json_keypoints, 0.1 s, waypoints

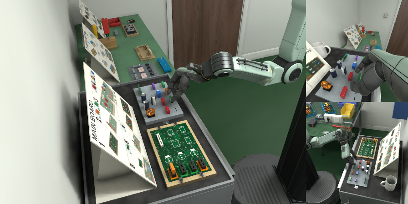R 584 49 57, 57 12 -81, 21 -98 0, 19, tips 19 30 148, 20 83 150, 8 52 89, -14 48 80. Camera 639 934 710, 2 -79 -61, -100 3 -8
{"arm": {"points": [515.8, 34.3, 154.8, 580.4, 67.6, 57.4, 588.5, 29.9, 57.5], "thumb": [19.2, 29.6, 148.4], "index": [20.3, 82.6, 150.1], "middle": [7.8, 52.0, 89.4], "ring": [-13.6, 48.3, 79.7]}}

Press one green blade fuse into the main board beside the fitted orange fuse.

{"arm": {"points": [514.8, 21.6, 149.3, 579.6, 53.4, 51.5, 587.4, 15.5, 52.0], "thumb": [19.1, 29.7, 148.4], "index": [20.1, 81.7, 149.3], "middle": [7.4, 52.5, 88.7], "ring": [-13.6, 48.5, 79.2]}}
